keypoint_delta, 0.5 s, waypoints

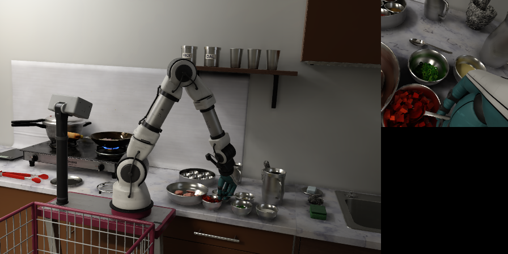R 165 579 1509, -29 96 -7, 66 25 71, 0, tips 16 43 122, 22 56 126, 5 33 90, -10 43 110. Camera 641, 1 17 98, 100 -5 0

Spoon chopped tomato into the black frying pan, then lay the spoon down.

R544515464437467553434467556t497506498i500496499m501501503r500497498
